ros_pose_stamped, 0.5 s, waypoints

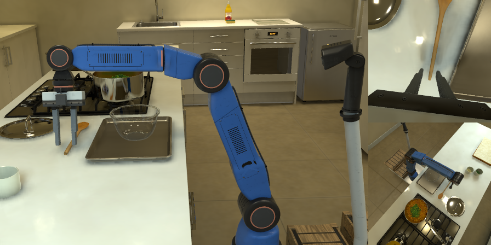R 945 38 25, 0 26 -97, -100 0 0, 42. Camera 573 1334 546, -2 -94 -34, -100 2 -2
pose: {position: {x: 0.9452, y: 0.0380, z: 0.0253}, orientation: {x: -0.702, y: 0.701, z: 0.090, w: 0.092}}
gripper: {position: 0.0422}

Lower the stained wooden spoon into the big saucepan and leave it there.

pose: {position: {x: 0.9391, y: 0.0405, z: 0.0117}, orientation: {x: -0.705, y: 0.698, z: 0.091, w: 0.091}}
